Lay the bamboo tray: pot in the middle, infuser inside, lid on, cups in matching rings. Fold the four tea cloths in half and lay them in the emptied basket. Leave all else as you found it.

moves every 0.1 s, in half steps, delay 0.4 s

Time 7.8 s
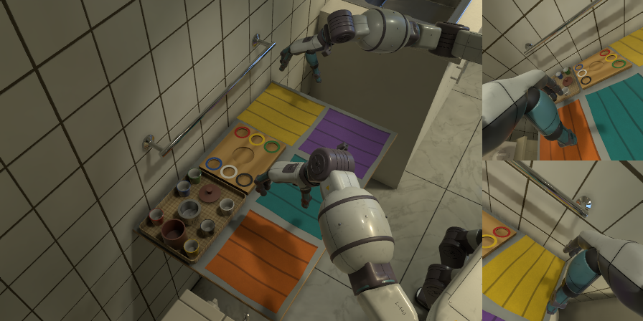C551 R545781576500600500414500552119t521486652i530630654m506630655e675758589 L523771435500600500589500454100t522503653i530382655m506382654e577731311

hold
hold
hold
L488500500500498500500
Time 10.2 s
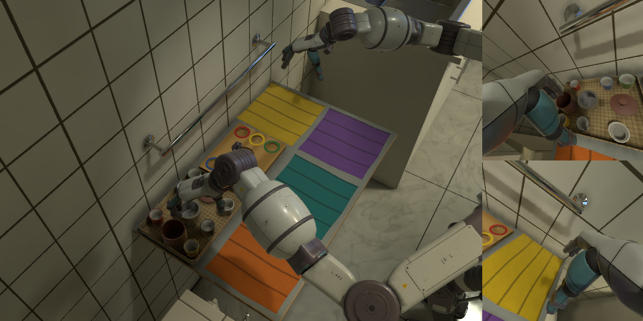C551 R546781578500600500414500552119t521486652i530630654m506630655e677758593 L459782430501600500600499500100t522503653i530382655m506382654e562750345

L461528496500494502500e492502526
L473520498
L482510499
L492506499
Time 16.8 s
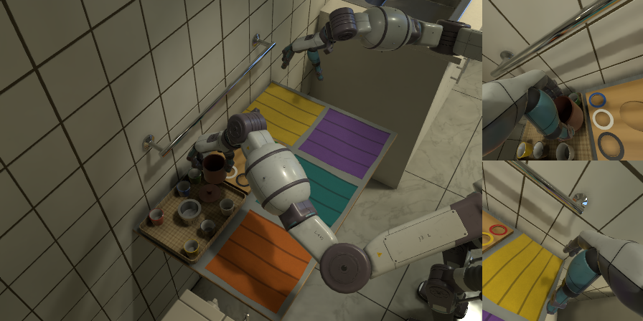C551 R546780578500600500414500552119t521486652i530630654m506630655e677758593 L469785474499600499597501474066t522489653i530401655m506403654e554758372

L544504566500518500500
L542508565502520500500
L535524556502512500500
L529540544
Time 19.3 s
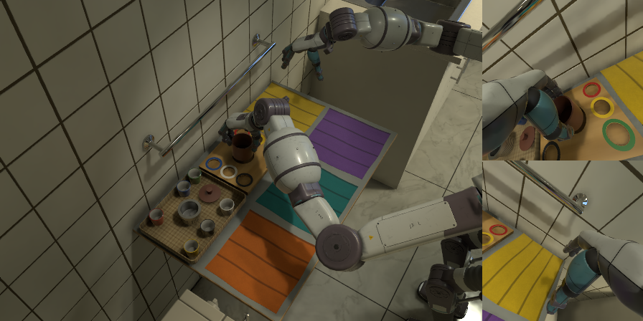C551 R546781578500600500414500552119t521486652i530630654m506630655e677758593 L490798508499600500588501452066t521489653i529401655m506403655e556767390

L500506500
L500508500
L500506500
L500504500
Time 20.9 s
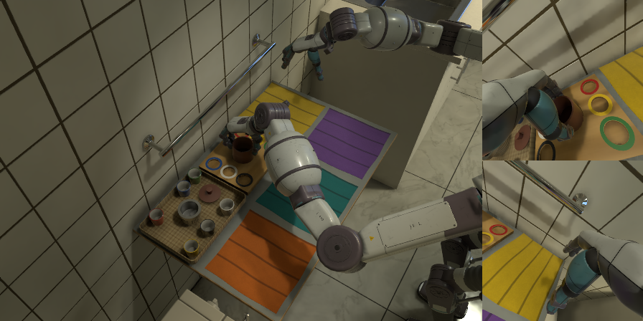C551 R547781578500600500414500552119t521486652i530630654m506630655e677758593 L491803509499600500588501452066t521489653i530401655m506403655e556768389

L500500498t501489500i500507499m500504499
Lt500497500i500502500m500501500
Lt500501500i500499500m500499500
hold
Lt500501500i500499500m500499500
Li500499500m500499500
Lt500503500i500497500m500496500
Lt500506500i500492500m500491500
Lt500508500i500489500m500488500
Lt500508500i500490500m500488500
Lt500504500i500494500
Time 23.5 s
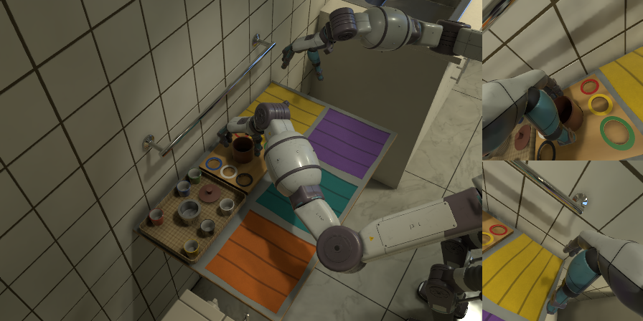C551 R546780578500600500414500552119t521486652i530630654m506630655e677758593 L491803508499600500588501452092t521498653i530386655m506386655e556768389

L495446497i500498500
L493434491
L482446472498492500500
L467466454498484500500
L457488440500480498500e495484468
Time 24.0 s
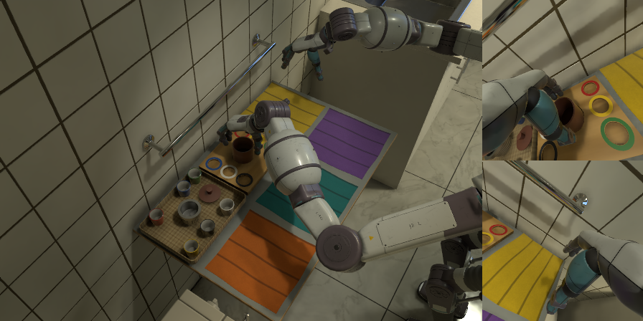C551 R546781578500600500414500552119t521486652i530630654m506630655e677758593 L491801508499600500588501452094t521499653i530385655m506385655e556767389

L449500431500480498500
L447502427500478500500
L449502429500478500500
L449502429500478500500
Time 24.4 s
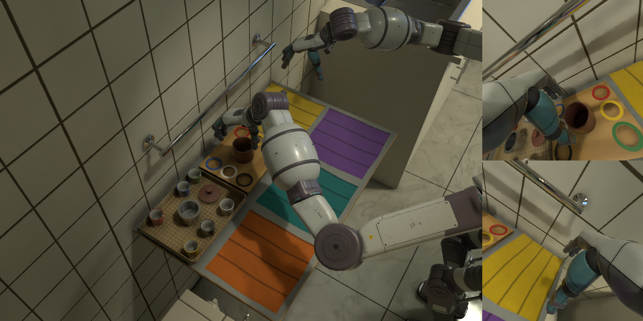C551 R547780578500600500414500552119t521486652i530630654m506630655e677758593 L487789503498600500591501458096t521500653i530384655m506384655e554763387

L449502429498478500500e502488469
L449502429498478500500e500486472
L449502429500478500500e500490476
L449504429500478500500e501492478
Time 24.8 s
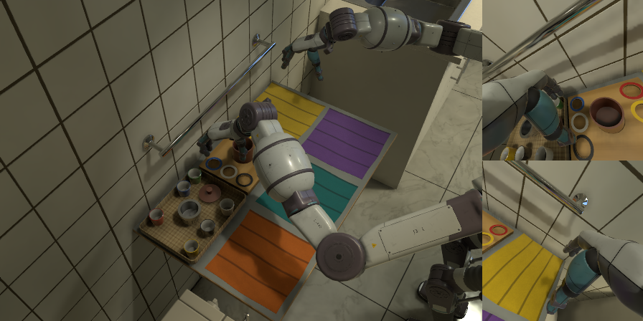C551 R546780578500600500414500552119t521486652i530630654m506630655e677758593 L476789487500600500596500473096t521500653i530384655m506384655e554761380

L449502429498478502500
L449502431498478502500
L452504432500478500500
L457508442500480500500
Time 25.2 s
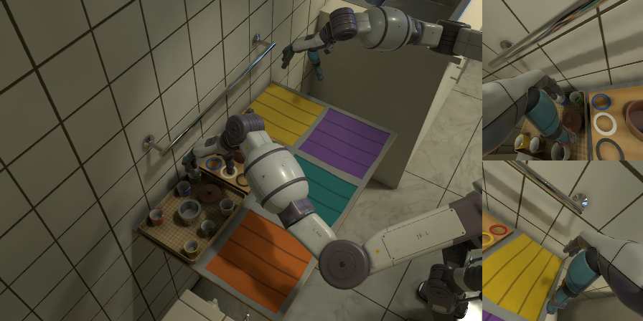C551 R547781578500600500414500552119t521486652i530630654m506630655e677758593 L465789472500600500599500489096t521500653i530384655m506384655e554759374

L467516454498482500500
L475524467
L483532478e505502491
L492528487
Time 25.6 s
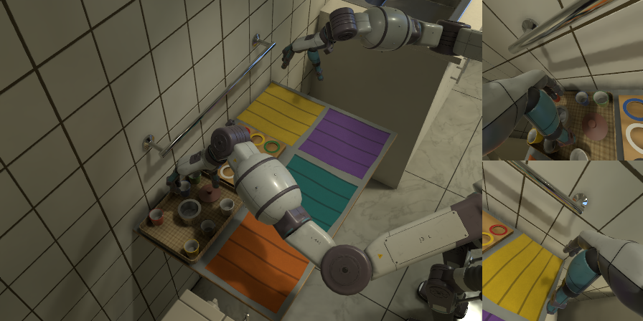C551 R547780578500600500414500552119t521486652i530630654m506630655e677758593 L454790457500600500600500505096t521500653i530384655m506384655e554758371

L497520494
L502512498
hold
L500500502
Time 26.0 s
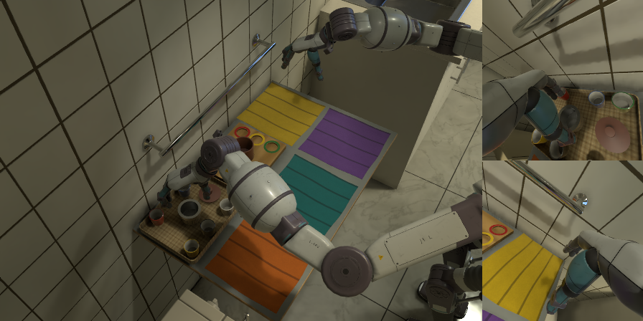C551 R546781578500600500414500552119t521486652i530630654m506630655e677758593 L449795449501600500599499513096t521500653i530384655m506384655e555758370

hold
L500500500
hold
L500504500
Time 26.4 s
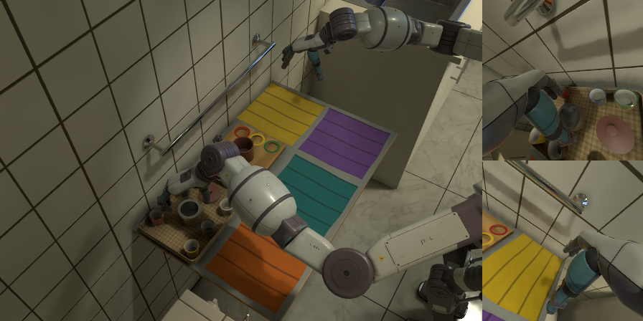C551 R546781578500600500414500552119t521486652i530630654m506630655e677758593 L448798448500600499599500513096t521500653i530384655m506384655e555759369

L500510500
L500520498
L500528498502498500500
L502530498
L502528498
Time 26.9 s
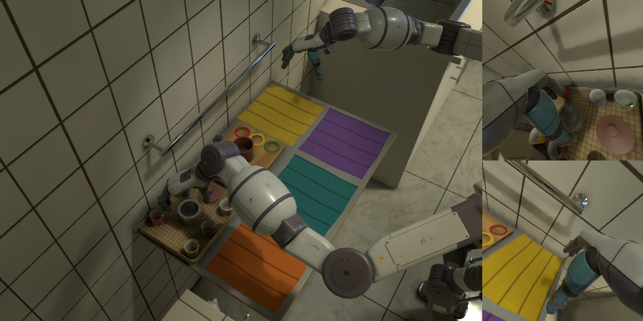C551 R546780578500600500414500552119t521486652i530630654m506630655e677758593 L448798448500600499599500513096t521500653i530384655m506384655e555759369

L502520498
L500514500
hold
L500504500
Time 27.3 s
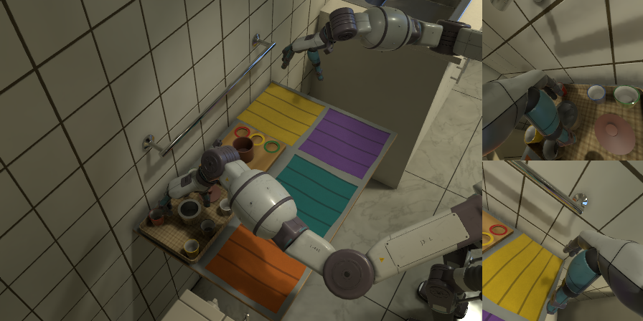C551 R546781578500600500414500552119t521486652i530630654m506630655e677758593 L448803447500600500599500514096t521500653i530384655m506384655e556761369

Lt500498500i500501500m500501500
Lt500494500i500504500m500505500
hold
Lt500495500i500504500m500505500
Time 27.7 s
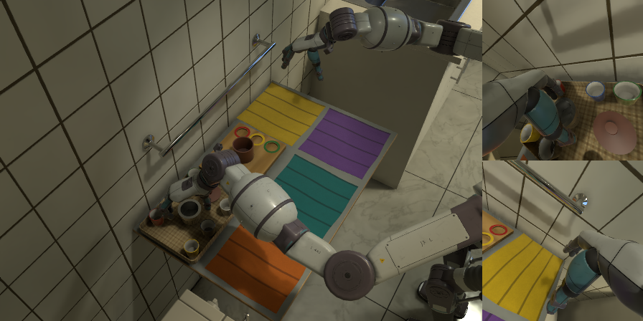C551 R546780578500600500414500552119t521486652i530630654m506630655e677758593 L448807447500600500599500514096t521500653i530384655m506384655e557762369

Lt500495500i500504500m500505500
Lt500495500i500504500m500505500
Lt500495500i500504500m500505500
Lt500495500i500505500m500505500
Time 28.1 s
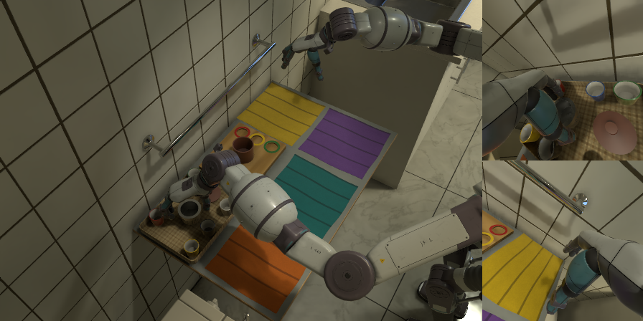C551 R546780578500600500414500552119t521486652i530630654m506630655e677758593 L448807447500600500599500514088t521496653i530387655m506388655e557762369

Lt500495500m500505500
Lt500496500i500505500m500505500
Lt500496500i500505500m500505500
Lt500501500i500505500m499500500
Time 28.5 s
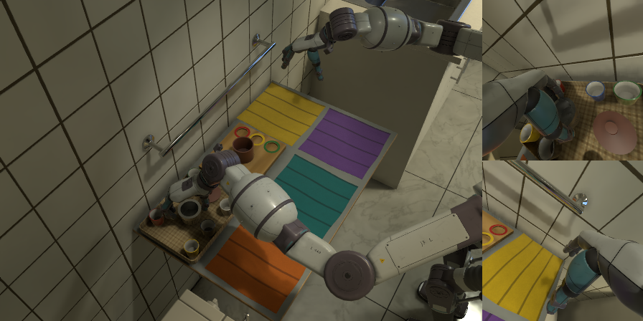C551 R546780578500600500414500552119t521486652i530630654m506630655e677758593 L448807447500600500599500514078t521491653i530392655m506393655e557762369

Lt500498500i500501500m500501500
Lt500493500i500502500m500502499
Lt501487499i500505499m500504499
Li500506499
Lt500487499i500508499m500505499
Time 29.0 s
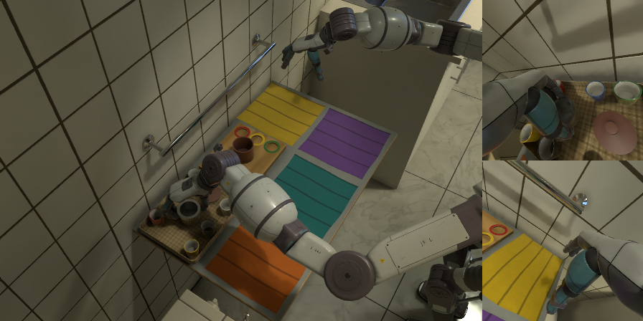C551 R546780578500600500414500552119t521486652i530630654m506630655e677758593 L448807447500600500599500514069t521488653i530398655m506398655e557762369

Lm500506499
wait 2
L502486502
L502470502500502502500
L505450505500506502500
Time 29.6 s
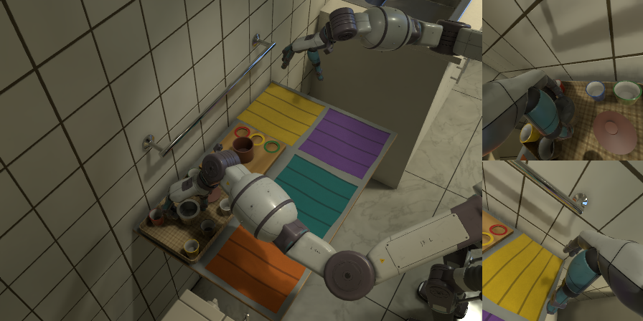C551 R546780578500600500414500552119t521486652i530630654m506630655e677758593 L448807447500600500599500514066t521485653i530398654m506399654e557762369

L511436508500508500500e490474489
L519430517500508498500e489472494
L524434527500510498500e490478499
L530450540500514500500e493486505
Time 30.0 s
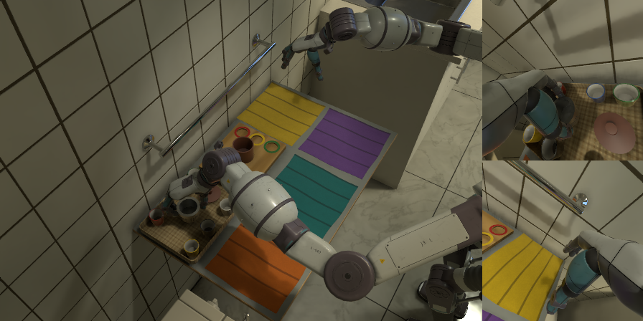C551 R546781578500600500414500552119t521486652i530630654m506630655e677758593 L449803447499600500599501513066t521485653i530398654m505399654e557761369

L536464549500520500500
L541478559500522498500
L544488562500520498500
L544494564500518500500
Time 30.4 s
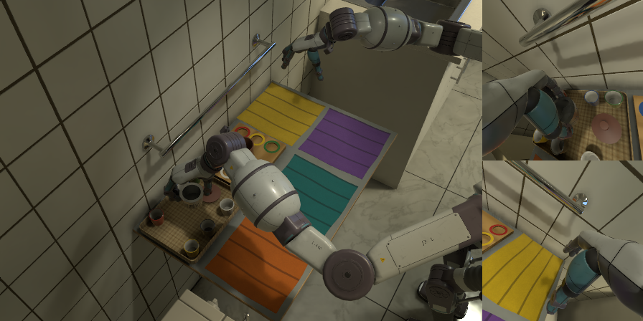C551 R547780578500600500414500552119t521486652i530630654m506630655e677758593 L453788452500600500600500506066t521485653i530398654m505399654e555757367

L546496566500518500500
L546496566500518498500e495504523
L544496564502518498500e495502523
L544494562502518500500e496504525
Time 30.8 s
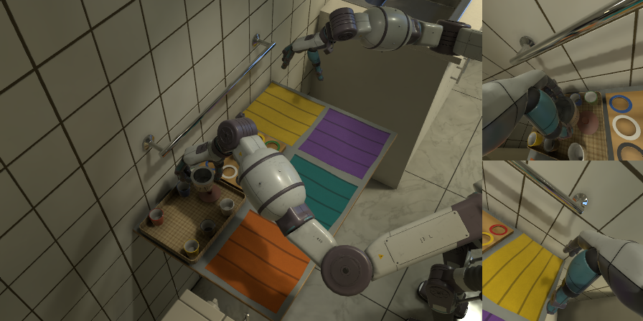C551 R546781578500600500414500552119t521486652i530630654m506630655e677758593 L462784465500600500600500491066t521485653i530398654m505399654e554756370

L546496564500518500500e498506529
L546496564500518500500e497506531
L544494566502516500500e497506533
L544496566502516498500e497506535
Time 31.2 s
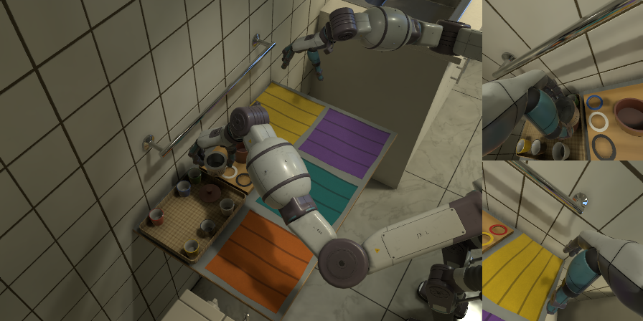C551 R546780578500600500414500552119t521486652i530630654m506630655e677758593 L471783479500600500597500477066t521485653i530398654m505399654e553758375

L544496562500518498500
L541498557500520500500
L533500548500520500500
L528506538
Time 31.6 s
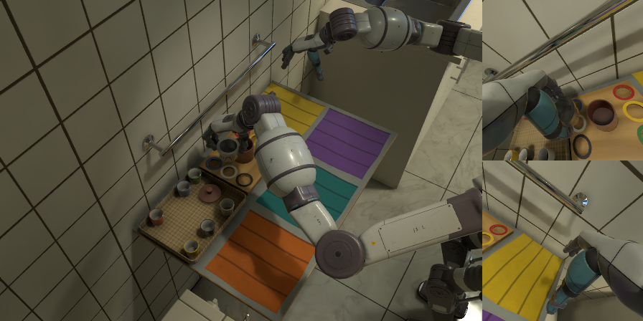C551 R547781578500600500414500552119t521486652i530630654m506630655e677758593 L481783493500600500594500465066t521485653i530398654m505399654e553759381

L521514531
L513518518
L505514507
L500508500
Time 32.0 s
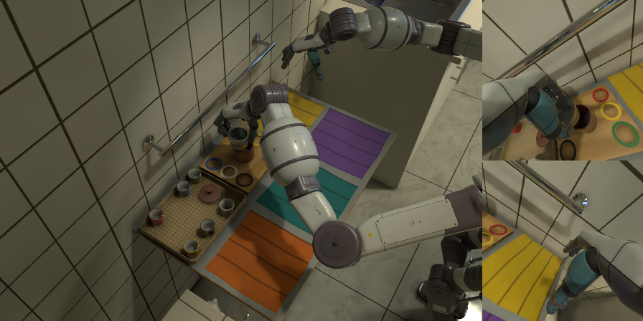C551 R547781578500600500414500552119t521486652i530630654m506630655e677758593 L489782505500600499588500452066t521485653i530398654m505399654e552760388

hold
hold
hold
L502502500
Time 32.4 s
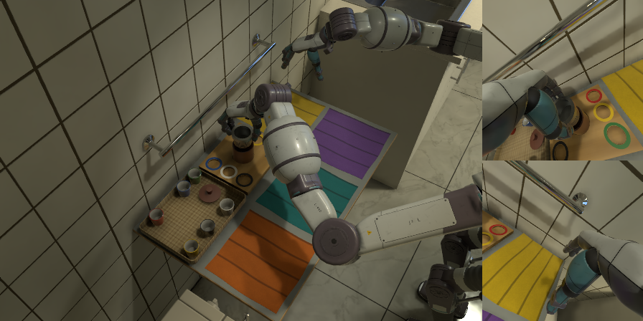C551 R546781578500600500414500552119t521486652i530630654m506630655e677758593 L492786508500600500588500452066t521485653i530398654m505399654e553762391

L502506498
L500510498
L500512500
L500512502500502500500
L500512500
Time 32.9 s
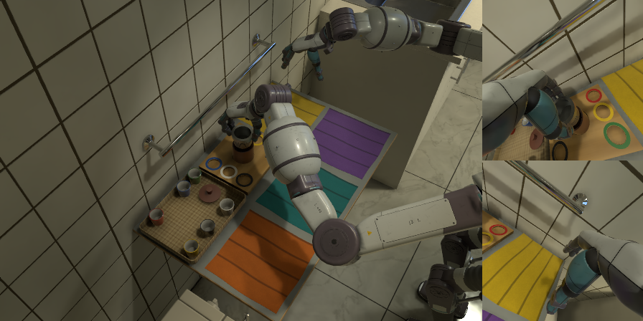C551 R546781578500600500414500552119t521486652i530630654m506630655e677758593 L492786508500600500588500452066t521485653i530398654m505399654e553762391

L500512500
L500512498
L500512500
L500510500e499500496
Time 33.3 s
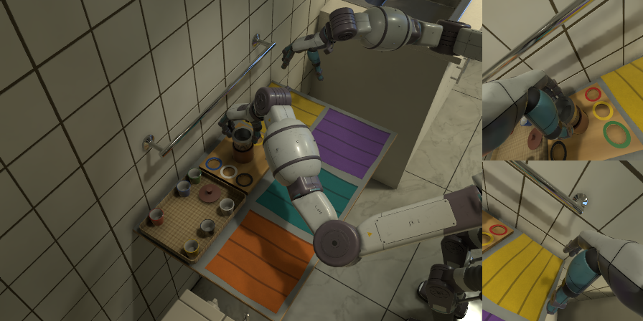C551 R546781578500600500414500552119t521486652i530630654m506630655e677758593 L492789508500600500588500452066t521485653i530398654m505399654e554763391

L502510500e499500496
L500510500e501502496
L500512500
L500512500
